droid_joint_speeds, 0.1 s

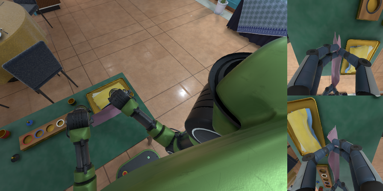R joints -24 -6 121 -18 -73 -157, 472 -95 175, 10 0 -99, -99 1 -10, 0, tips 0 -10 143, 12 1 145, -12 0 145. L joints -22 -6 121 -16 -73 -160, 472 96 174, 9 0 -100, 100 -1 9, 0, tips 0 15 142, 12 0 141, -12 4 144. Torso joints 713. Base. Head -32 60. Camera 89 -38 902, 42 -26 -87, -53 -85 0

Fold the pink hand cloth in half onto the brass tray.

[0.00, 0.00, 0.00, 0.00, 0.00, 0.00, 1.00, 0.000, 0.000, 0.000, 0.000, 0.000, 0.000, 0.000, 0.000, 0.000, 0.00, 0.00, 0.00, 0.00, 0.00, 0.00, 1.00, 0.000, 0.000, 0.000, 0.000, 0.000, 0.000, 0.000, 0.000, 0.000, 0.000, -0.001, -0.196, 0.01, 0.00, 0.00]
